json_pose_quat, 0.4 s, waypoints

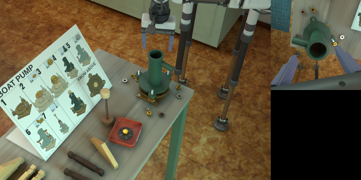R 660 -186 1022, -1 0 -100, 17 -99 0, 80. Camera 1557 1 1787, -65 -19 -74, -29 96 0
{"arm": {"position": [0.660, -0.186, 1.022], "rotation": [0.001, -0.997, -0.083, 0.003], "gripper": 0.080}}

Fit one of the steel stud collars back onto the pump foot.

{"arm": {"position": [0.695, -0.165, 1.002], "rotation": [0.003, -0.996, -0.088, -0.004], "gripper": 0.036}}
